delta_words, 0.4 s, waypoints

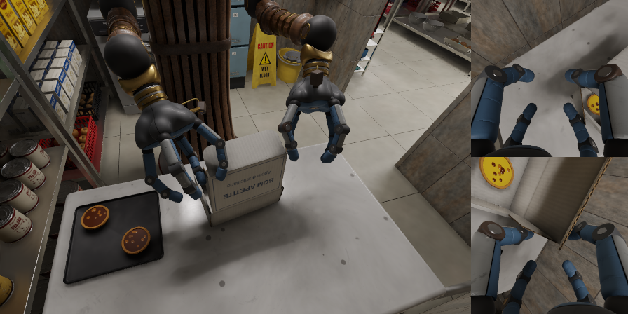R -61 403 269, 49 65 -58, 0 -67 -74, 80, tips 0 -50 179, 49 2 179, 0 50 179, -50 0 179. L 195 397 354, -3 65 -76, -90 -36 -26, 80, tips 0 50 178, 49 0 178, 0 -49 178, -51 2 179. Base. Camera 595, 3 76 65, 100 -4 0

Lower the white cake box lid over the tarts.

R right 9 down 19 away 31 tipnear 6 cw 3 tipright 1 close 1t500500499i502497501m500500500r500500500 L left 28 down 24 away 19 tipnear 5 ccw 2 tipright 3 open 1t500500500i501500499m500499499r501500500 B500500500
